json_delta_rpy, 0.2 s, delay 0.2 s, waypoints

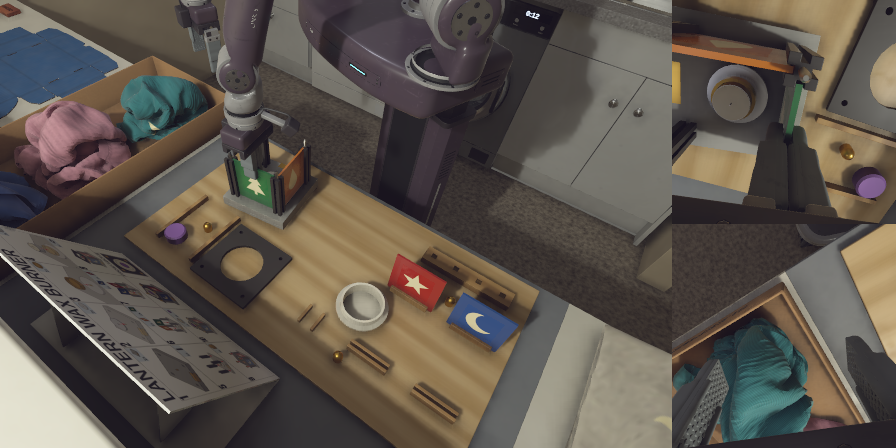R 313 -289 206, 0 0 -100, 0 100 0, 94. L 367 35 131, -1 1 -100, 88 48 0, 5. Base. Camera 595 617 720, -39 -50 -78, -83 56 6

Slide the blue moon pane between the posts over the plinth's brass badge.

{"right": {"position": {"x": 0.2, "y": 0.9, "z": 0.2}}, "left": {"position": {"x": 0.0, "y": -0.1, "z": 6.0}, "rotation": {"roll": 0.0, "pitch": 0.1, "yaw": 0.0}, "grip": 0.21}, "base": {"forward": -0.2, "left": -0.1, "turn_left": 0.0}}
